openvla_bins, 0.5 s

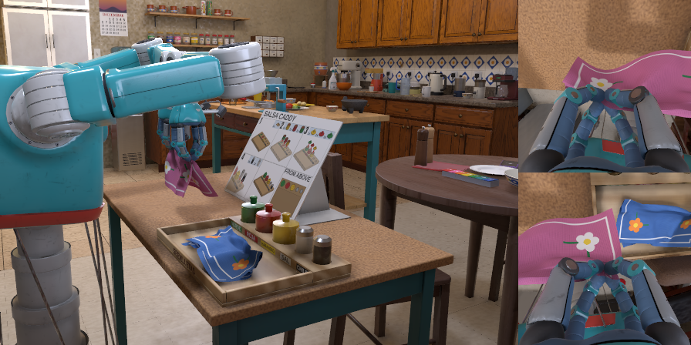R -164 -36 1149, 5 99 9, -32 10 -94, 5, tips 0 -11 121, 8 0 120, 0 8 120, -6 0 119. L -229 -71 1289, -9 93 36, 94 20 -27, 4, tips 0 9 121, 8 0 121, 0 -9 120, -7 0 120. Base. Camera 1183, 1 -98 -21

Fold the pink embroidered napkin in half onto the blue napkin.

128 128 128 128 128 128 0 128 128 128 128 128 128 128 128 128 128 128 128 128 128 128 128 128 128 0 128 128 128 128 128 128 128 128 128 128 128 128 121 139 71
